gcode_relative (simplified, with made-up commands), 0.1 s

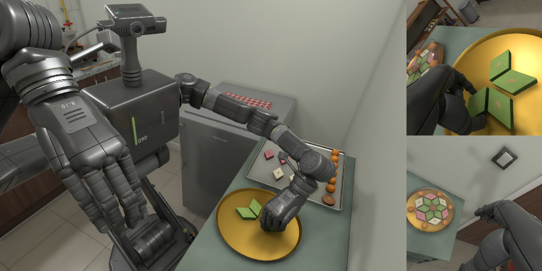R 424 -322 398, 0 0 -100, 100 0 0, 96, tips 15 -12 123, 21 106 124, 4 106 125, -13 107 122, -28 104 102. L 537 67 21, 0 1 -100, 32 95 0, 24, tips 14 -20 125, 14 -74 126, 7 -44 66, -10 -42 59, -22 -41 53. Base. Camera 669 -420 655, -53 63 -57, 76 66 2

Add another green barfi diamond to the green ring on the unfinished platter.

T2 G91 G1 X0.0 Y0.0 Z0.0 A0.0 B0.0 C0.0 S29.1
T2 M100 (middle) 0.0 0.0 2.1
T2 M100 (ring) 0.0 0.0 2.1
T2 M100 (little) 0.0 0.0 1.1
